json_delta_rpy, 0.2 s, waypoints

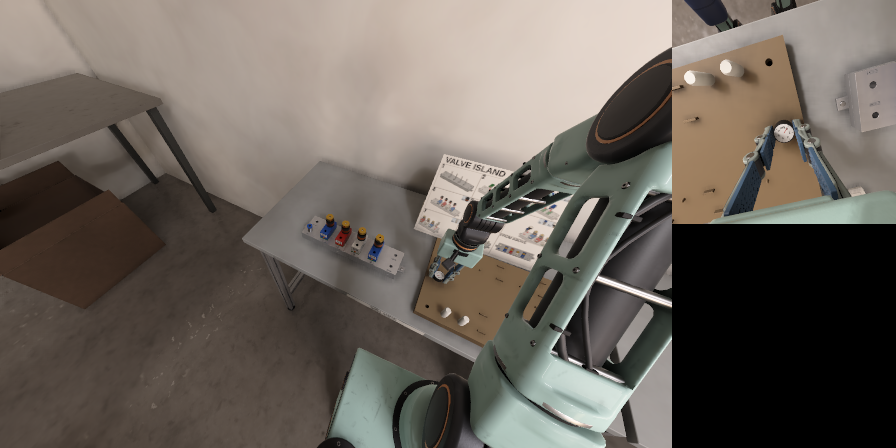R 439 -7 31, 0 0 -100, 9 100 0, 32. Base. Head 24 50. Camera -9 166 695, 59 26 -77, 40 -92 0

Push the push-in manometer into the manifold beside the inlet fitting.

{"arm": {"position": {"x": -0.3, "y": 0.1, "z": 0.3}, "grip": 0.16}, "base": {"forward": -0.1, "left": -0.2, "turn_left": 0.0}}
